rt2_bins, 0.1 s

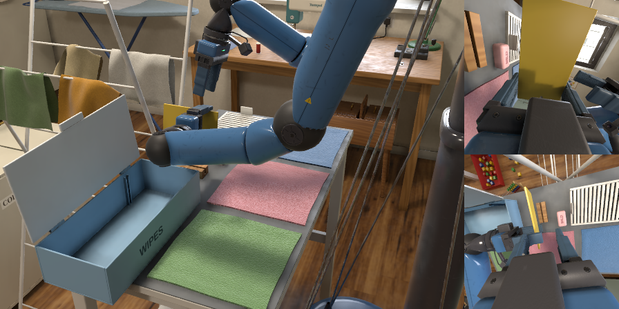R 506 -39 241, 21 16 -96, 0 -99 -17, 56. L 493 -8 150, 1 -98 -19, 0 -19 98, 84. Base. Camera -4 1001 679, 34 -81 -48, -92 -38 -1

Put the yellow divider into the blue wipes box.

0 130 132 129 128 128 128 103 128 128 128 128 128 128 54 128 128 128
